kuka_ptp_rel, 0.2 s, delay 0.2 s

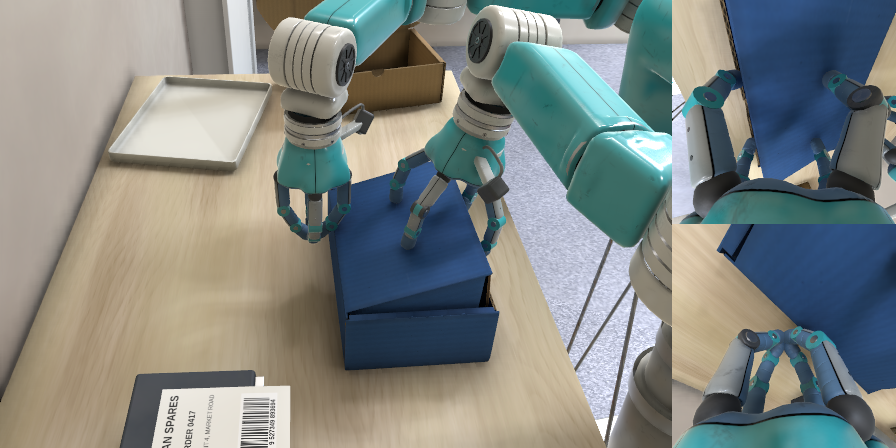R joints 101 27 -79 58 98 -90 -30, 577 -74 74, 1 -1 -100, 14 99 -1, 2, tips 0 -8 122, 7 0 122, 0 8 123, -7 0 124. L joints 100 25 -70 96 -96 91 128, 443 -26 99, 24 -5 -97, 78 60 16, 101, tips 0 57 123, 58 0 123, 0 -57 123, -58 0 123. Torso joints 309. Base. Camera 698 552 573, -18 -77 -61, -97 23 0

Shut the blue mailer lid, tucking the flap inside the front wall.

R: PTP_REL {A1 0.03, A2 0.14, A3 0.01, A4 0.33, A5 0.00, A6 0.01, A7 0.21}
R: GRIP(0.0)
L: PTP_REL {A1 0.45, A2 0.79, A3 0.93, A4 4.19, A5 1.58, A6 1.39, A7 3.53}
L: GRIP(113.7)
L: SET_thumb({thumb_x 0.0, thumb_y 3.8, thumb_z -0.6})
L: SET_index({index_x 2.6, index_y 0.0, index_z -0.1})
L: SET_middle({middle_x 0.0, middle_y -2.6, middle_z 0.1})
L: SET_ring({ring_x -2.2, ring_y 0.0, ring_z -0.5})
